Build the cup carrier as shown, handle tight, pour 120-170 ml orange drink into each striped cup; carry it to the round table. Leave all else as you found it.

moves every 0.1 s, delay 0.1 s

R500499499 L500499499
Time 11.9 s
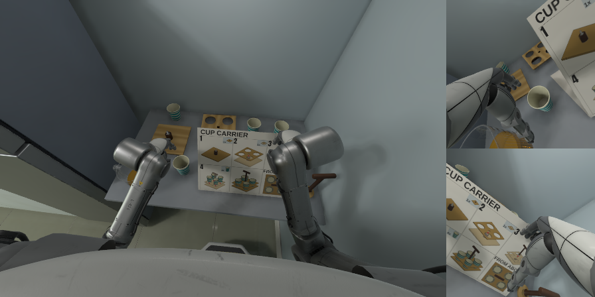C555 R548624327500600500510500600104t509490633i525612635m507613635r489613631e564642253 L443651340500600500490500400104t509510633i525388635m506387635r489387631e414642243 E505555

E508498
E528493
E558485
E591476
E620468
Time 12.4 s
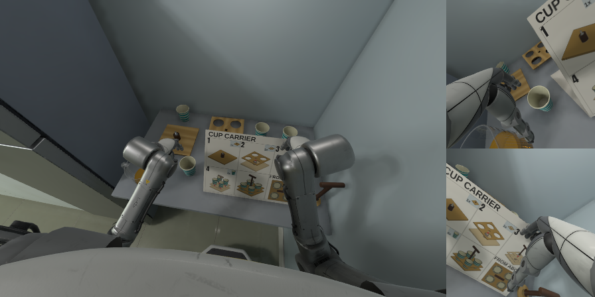C553 R561625318500600500524500597104t509490633i525612635m507613635r489613631e567643243 L459652346500600500476500403104t509510633i525388635m506387635r489387631e417642254 E513553

E641463
E653460
E655460
E647462
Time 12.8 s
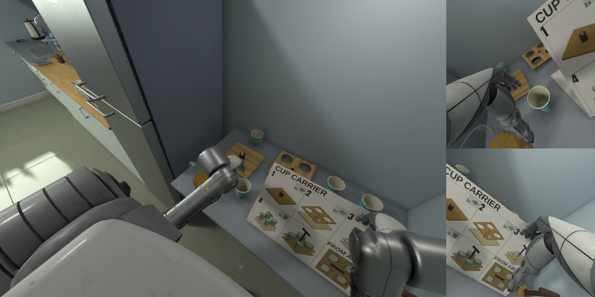C546 R597628275500600500568500573104t509490633i525612635m507613635r489613631e565646206 L522655349500600500432500427104t509510633i525388635m506387635r489387631e440645290 E543545

E629466
E602473
E568482
hold
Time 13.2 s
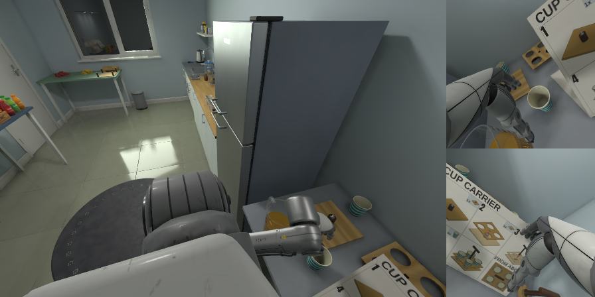C536 R606632207500600500598500520104t509490633i525612635m507613635r489613631e540650169 L589659311500600500402500480104t509510633i525388635m506387635r489387631e487649311 E578536

hold
hold
L499499499
hold
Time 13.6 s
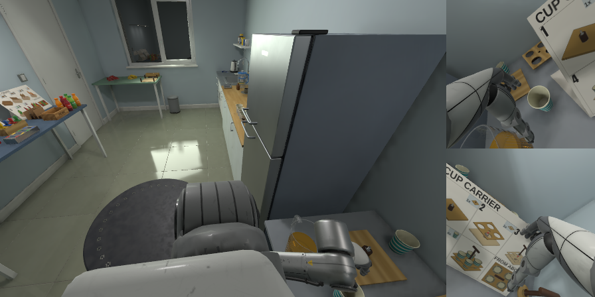C535 R604633197500600500599500511104t509490633i525612635m507613635r489613631e536650166 L596659303500600500401500489104t509510633i525388635m506387635r489387631e495650311 E583534

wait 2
E493502
E472506
E441513
E408520
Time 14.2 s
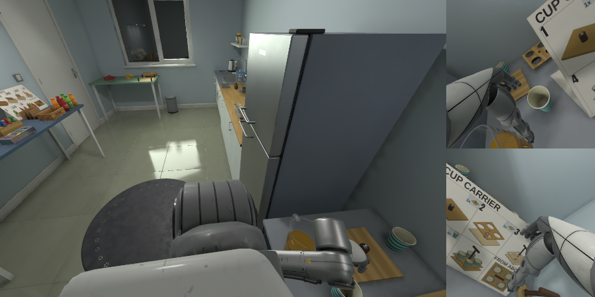C535 R605632201500600500599500514104t509490633i525612635m507613635r489613631e537650167 L593659306500600500401500486104t509510633i525388635m506387635r489387631e492650311 E581535

E379526
E360530
E353532
E358531
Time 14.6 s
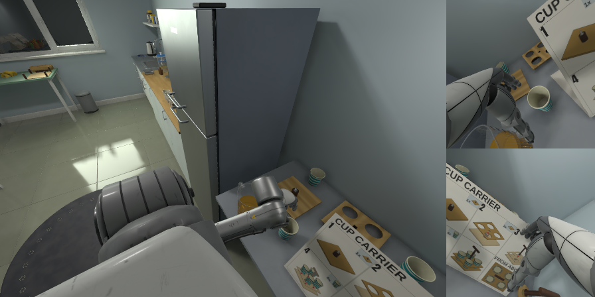C541 R605630251500600500583500556104t509490633i525612635m507613635r489613631e559648191 L548656340500600500417500444104t509510633i525388635m506387635r489387631e455647300 E555540

E376527
E404521
E440513
hold
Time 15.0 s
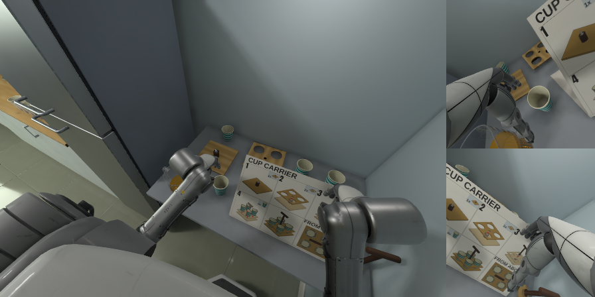C548 R576627305500600500540500592104t509490633i525612635m507613635r489613631e568645229 L480654350500600500460500408104t509510633i525388635m506387635r489387631e422644267 E523547

hold
hold
hold
hold
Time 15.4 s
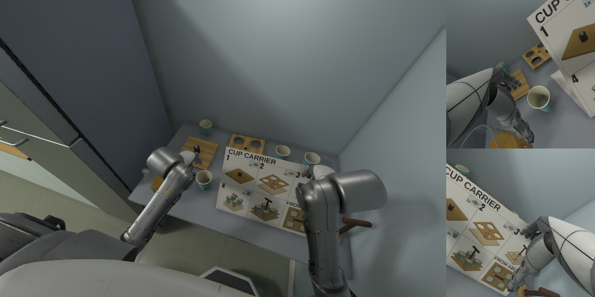C549 R567627313500600500530500595104t509490633i525612635m507613635r489613631e568644237 L468653348500600500470500405104t509510633i525388635m506387635r489387631e419644259 E517549

hold
R491494506506501498500
R481487514511502496500
R474483519514502495500
R472483521515502495500
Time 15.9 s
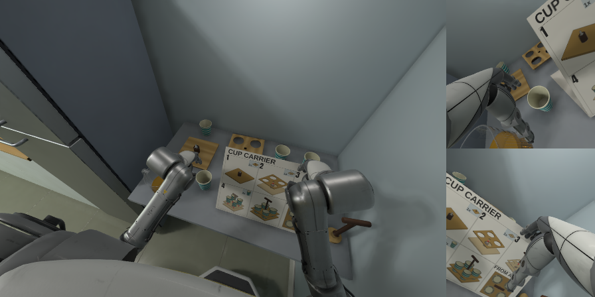C549 R562623318504599510532489594104t509490633i525612635m507613635r489613631e566644238 L468653348500600500470500405104t509510633i525388635m506387635r489387631e418644259 E517549

R475485519514502496500
R481489515511502497500
R490493508507501498500
hold
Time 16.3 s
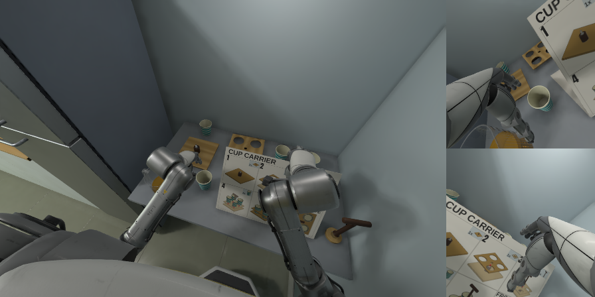C549 R553617326511595528534470589104t509490633i525612635m507613635r489613631e562644240 L468653348500600500470500405104t509510633i525388635m506387635r489387631e419644259 E517549

hold
hold
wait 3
R501499498
hold
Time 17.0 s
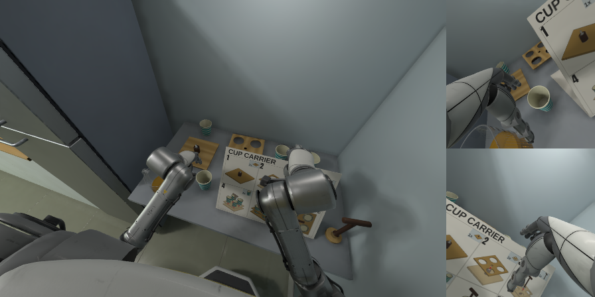C549 R553617326511595528533470589104t509490633i525612635m507613635r489613631e562644240 L468653348500600500470500405104t509510633i525388635m506387635r489387631e419644259 E517549

hold
hold
B500504497
B502516489
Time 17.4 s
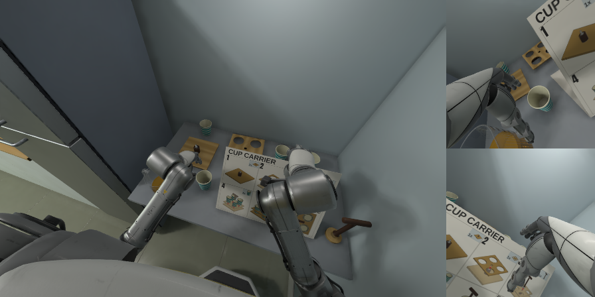C549 R553617326511595528533470589104t509490633i525612635m507613635r489613631e562644240 L467653348500600500470500405104t509510633i525388635m506387635r489387631e418644259 E517549

B504531479
R495499501500500500500 B506543471
B507548467
B507546468
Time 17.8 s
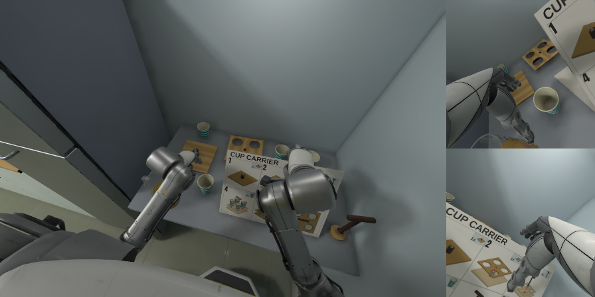C549 R553617326511595528533470589104t509490633i525612635m507613635r489613631e562644240 L467653348500600500470500405104t509510633i525388635m506387635r489387631e419644259 E517549

B505537474
B503523484
hold
hold
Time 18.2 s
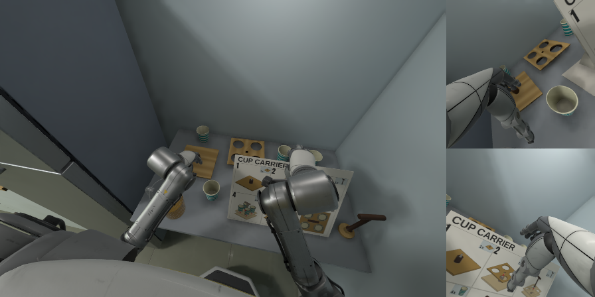C550 R554617325511595528533470589104t509490633i525612635m507613635r489613631e565644239 L469653347500600500470500405104t509510633i525388635m506387635r489387631e421644258 E517549

hold
hold
hold
hold
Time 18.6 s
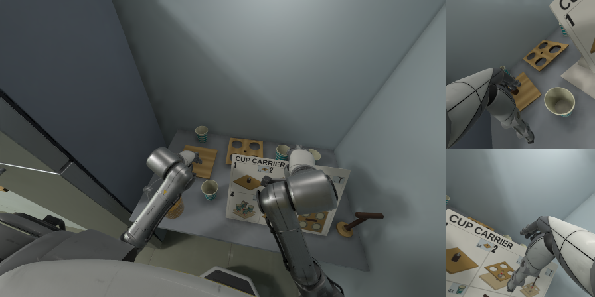C549 R553617326510595528534470589104t509490633i525612635m507613635r489613631e562644240 L467653348500600500470500405104t509510633i525388635m506387635r489387631e418644259 E517549

hold
hold
hold
Lr500501500
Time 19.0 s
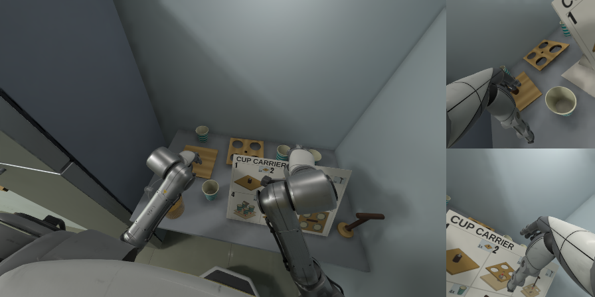C549 R553617326511595528533470589104t509490633i525612635m507613635r489613631e562644240 L468653348500600500470500405104t509510633i525388635m506387635r489387631e419644259 E517549

Lr499519501
Lr499551488
Li501500500r500567456
Lr501549446
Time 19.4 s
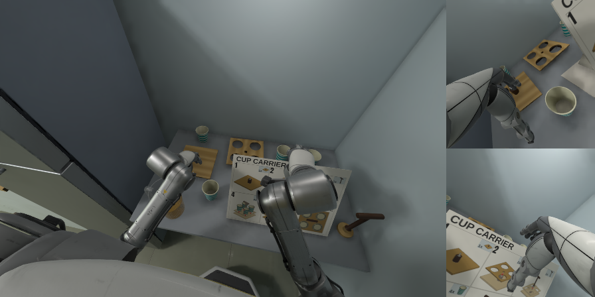C549 R553617326511595528533470589104t509490633i525612635m507613635r489613631e562644240 L468653348500600500470500405104t509510633i525388635m506387635r488423627e419644259 E517549

Lr502520457
hold
Lr501501493
L501499500500501500500t500498501i500502501m500501500r500499495
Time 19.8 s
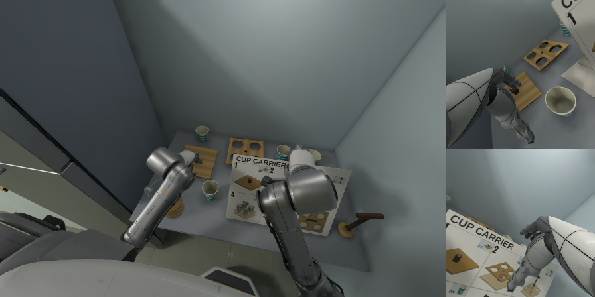C549 R553617326511595528533470589104t509490633i525612635m507613635r489613631e562644240 L468653348500600500470500405104t509510633i526388635m506387635r489458576e419644259 E517549

L505500504500506500500m500502500
L511501509500511500500
L515502513500515500500
L517502515500518500500
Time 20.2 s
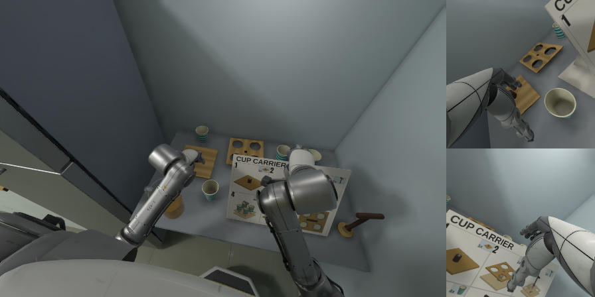C549 R553617326511595528533470589104t509490633i525612635m507613635r489613631e562644240 L471654351500600500459500409101t509508634i526391636m506389635r489457572e417643263 E517549

L517501515500519499500
L517501514501518499500
L518502514501518499500
L518502515500519499500
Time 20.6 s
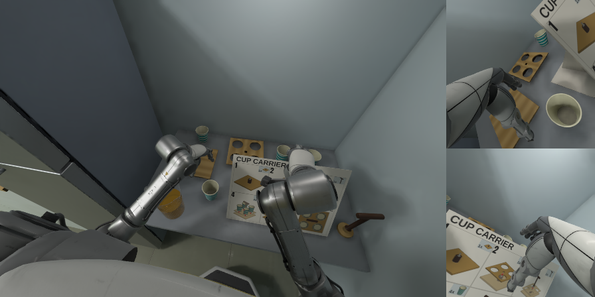C549 R553617326511595528533470589104t509490633i525612635m507613635r489613631e562644240 L478655357500600500436500423101t509508634i526391636m506389635r489457572e414640274 E517549

L518501516500519499500
L517501516500518499500
L518502515500518500500
L518502515501519499500
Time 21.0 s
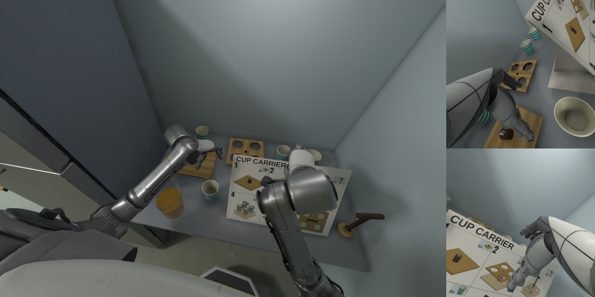C549 R553617326511595528533470589104t509490633i525612635m507613635r489613631e562644240 L486657365499600499416499446101t509508634i526391636m506389635r489457572e413633290 E517549

L518501515501519499500
L518501516500518499500
L524503520500516499500
L531505526500513500500
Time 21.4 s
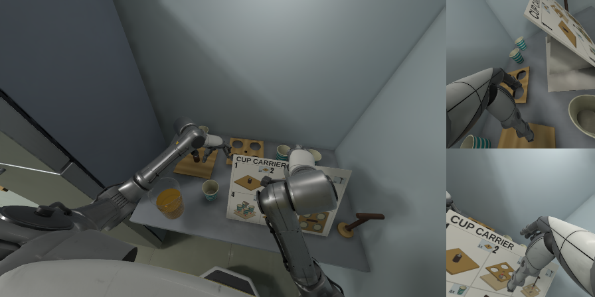C549 R553617326511595528533470589104t509490633i525612635m507613635r489613631e562644240 L493658372500600500405500468101t509508634i526391636m506389635r489457572e414629299 E517549

L537507531500505500500
L540508533501496499500
L541510532501488500500
L541510531501484500500
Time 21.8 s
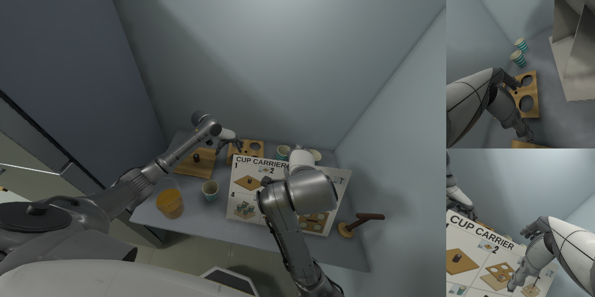C549 R553617326511595528533470589104t509490633i525612635m507613635r489613631e562644239 L511662387500600499405499468101t509508634i526391636m506389635r489457572e433623314 E517549

L542510531502482500500
L541510532502482500500
L536509528502484500500
L529507522502487500500
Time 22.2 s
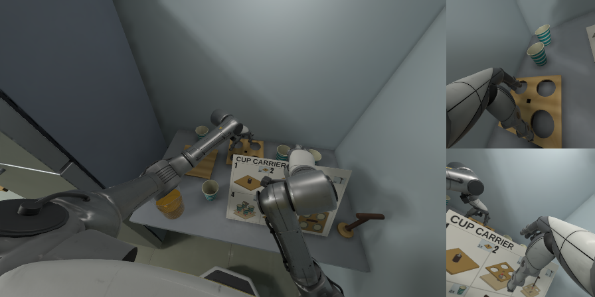C549 R553617326511595528534470589104t509490633i525612635m507613635r489613631e562644239 L526667399500600498414499449101t509508634i526391636m506389635r489457572e449620318 E517549

L517503512502492500500
hold
L500499499
hold
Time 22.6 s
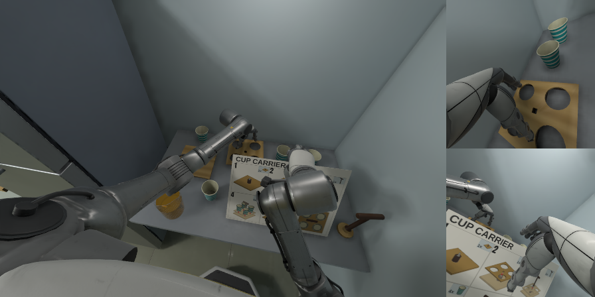C549 R553617325511595528534470589104t509490633i525612635m507613635r489613631e561644239 L532668404500600499419499441101t509508634i526391636m506389635r489457572e459617320 E517549

L500501498
L501509499
L502519499501499500500
L503524499
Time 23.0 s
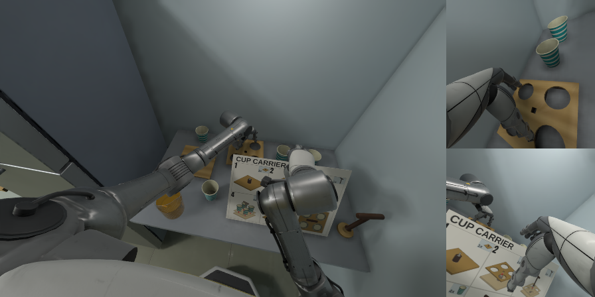C549 R553617326511595528534470589104t509490633i525612635m507613635r489613631e562644239 L532671404500600500420500440101t509508634i526391636m506389635r489457572e460617320 E517549

L502525498501499500500
L501522499
L500519498
L500515499
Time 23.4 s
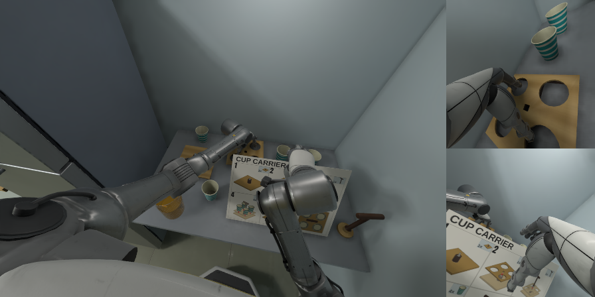C549 R553617326511595528533470589104t509490633i525612635m507613635r489613631e562644239 L533683404500600500420500440101t509508634i526391636m506389635r489457572e464617318 E517549

L500512499
L500507499
hold
hold
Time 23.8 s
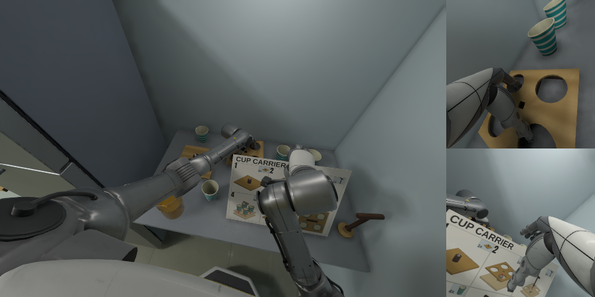C549 R553617326511595528534470589104t509490633i525612635m507613635r489613631e561644239 L533687404500600501420500440101t509508634i526391636m506389635r489457572e466617318 E517549

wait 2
L499498498
L500498497
L500498498
hold
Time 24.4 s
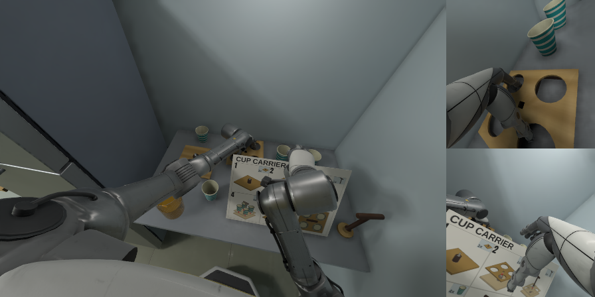C549 R553617326511595528534470589104t509490633i525612635m507613635r489613631e562644239 L533686404500600501420500440101t509508634i526391636m506389635r489457572e465617318 E517549

hold
Lt501497500i500499499m500503500
Lt501493500i500503499m500507500
Lt502491500i500506499m500510500
Lt502490500i500507499m500511500
Lt500499500i500507499m500511500
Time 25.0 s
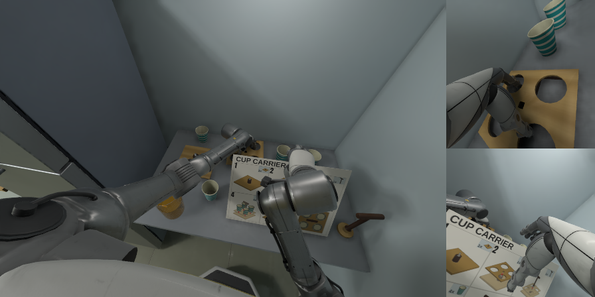C549 R553617326511595528533470589104t509490633i525612635m507613635r489613631e562644239 L533686404500600501420500440090t510502634i525396636m506396635r489457572e465617318 E517549

Lt499503500i500509500m500511500
Li500510500m500499500
Lt500495500i500501500m500499500
Lt501486501i500500501m500502500r500500498
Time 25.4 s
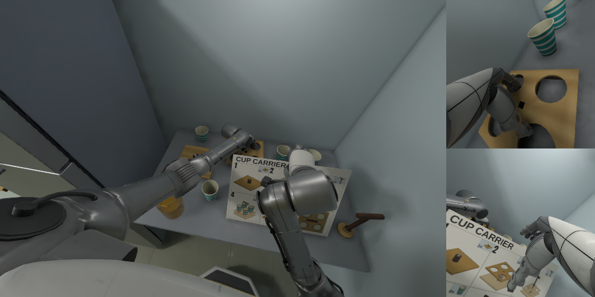C549 R553617326511595528534470589104t509490633i525612635m507613635r489613631e561644239 L533686404500600501420500440080t510502634i526406635m506406635r489457572e465617318 E517549

Lt501480500i500503500m500508499r500500497
Lt500482500i499510500m500509499r500500497
Lt500484500i499511500m500511499r500500497
Lt500484500i499511500r500500497
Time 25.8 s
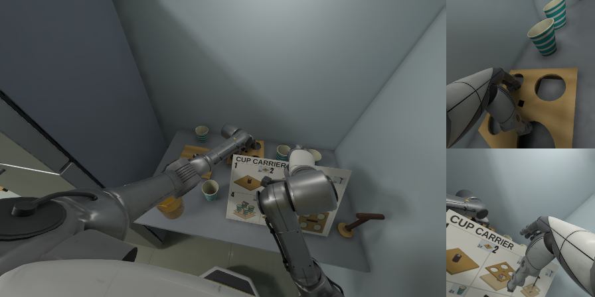C549 R553617326511595528533470589104t509490633i525612635m507613635r489613631e562644239 L533686404500600501420500440076t511496634i526405635m507404635r489457569e465617318 E517549

Lt500483500r500500497
Lt500483500r500500497
Lt500483500m500508499r500499497
Lt500483500r500499497
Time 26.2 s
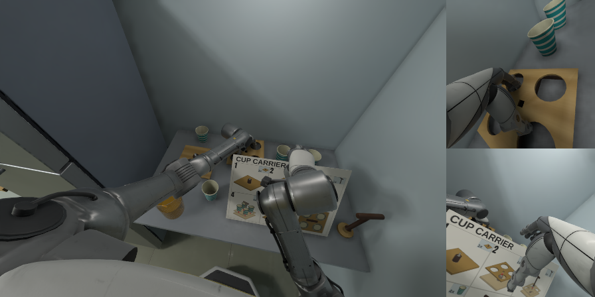C549 R553617326511595528533470589104t509490633i525612635m507613635r489613631e562644239 L533686404500600501420500440074t511497634i526406635m507406635r489457565e465617318 E517549

Lt499483500r500499497
L500490498t499483500
L500472499t499483500r500499498
L499456499t499481499i499512499m500507499
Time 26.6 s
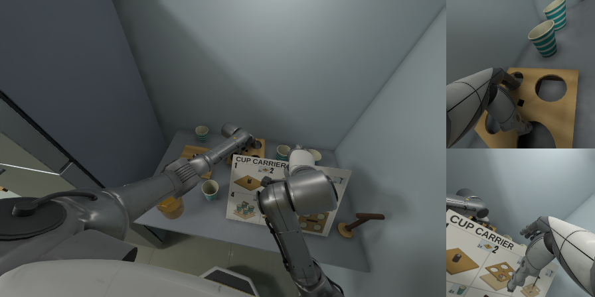C549 R553617326510595528534470589104t509490633i525612635m507613635r489613631e561644239 L533681404500600501420500440068t511494634i525406635m507411635r489455561e463618318 E517549

L498447499t499482499i499514500r500498499e483493511
L492449498499500500500t499482499e479492513
L480457496t499483499i500512500
L466472493t498482499
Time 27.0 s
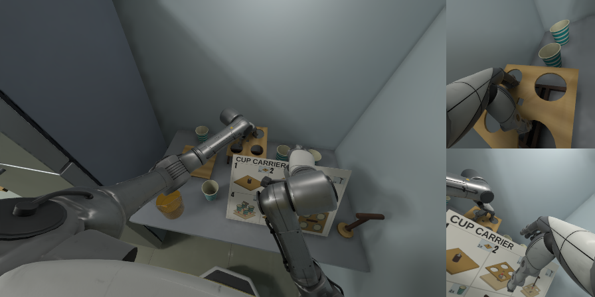C549 R553617326510595528533470589104t509490633i525612635m507613635r489613631e561644239 L531663404500600501420501439066t511493634i525408635m507413634r489453560e457617321 E517549

L453488491499502500500t498482498
L446501489t498482498
L444506489499502500500t498482499
L444507489499502500500t498482499
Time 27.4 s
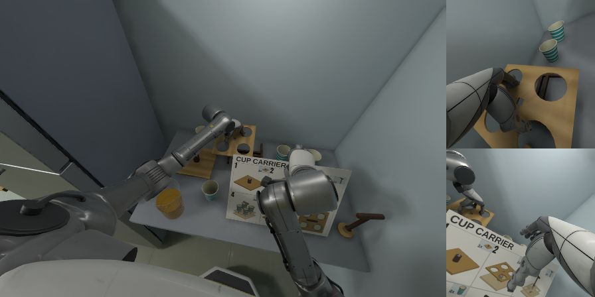C549 R553617326510595528533470589104t509490633i525612635m507613635r489613631e562644239 L512659400500600501419501441066t511493634i526409635m507413634r489453560e440620318 E517549

L445507488499502500500t498482499
L445507488t498482499
L445506489499501500500t498482499
L445506489499501500500t498482499
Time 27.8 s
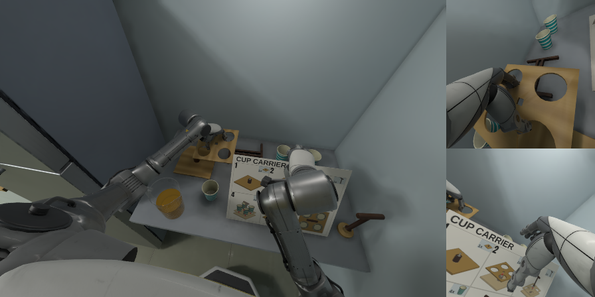C549 R553617326510595528533470589104t509490633i525612635m507613635r489613631e562644239 L485663395500600501418501443066t511494634i526409635m507413634r489453560e417623309 E517549

L445506488499501500500t497482499
L450508489t497482499
L462511492500501500500t497482499
L477512495t497482499i499511499
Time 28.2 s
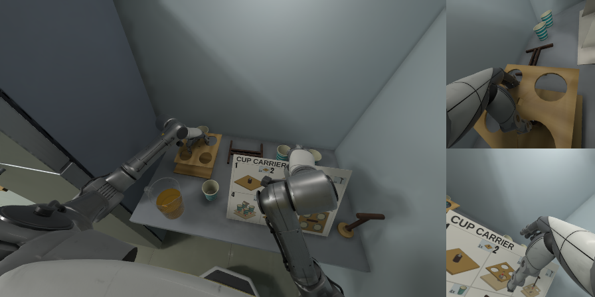C549 R553617326511595528533470589104t509490633i525612635m507613635r489613631e562644240 L467666392501600500417501444066t511494634i526409635m507413634r489453560e406622303 E517549

L490506497t497482499
L498501498499500501500t497482499i499510500
L501498499t497482499
Lt497482499m500502500
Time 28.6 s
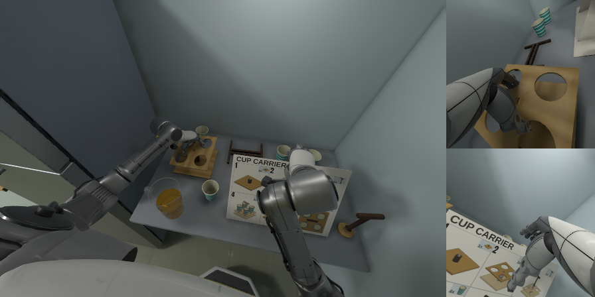C549 R553617326511595528533470589104t509490633i525612635m507613635r489613631e562644239 L462669391500600500417500444066t511494634i526409635m507413634r489453560e402622300 E517549

L501499499500500501500t496482499
L501500499498500502500t496482499
L501501499497499502500t496482499
L501501499497499503500t496482499
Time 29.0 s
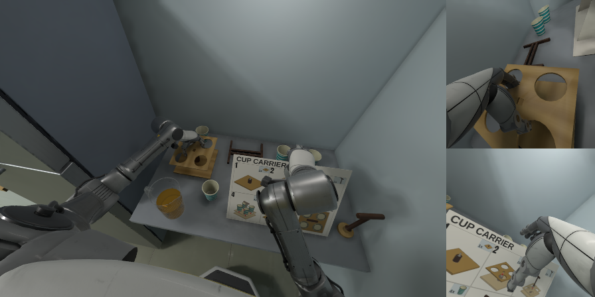C549 R553617326511595528533470589104t509490633i525612635m507613635r489613631e562644240 L462669391499600498417497444066t511493634i526408635m508413634r489453560e403622302 E517549

L500502498497499503500t496482499
L500501499497499503500t496482499
L501501499496499503500t496482499
L501502499496499503500t496482499
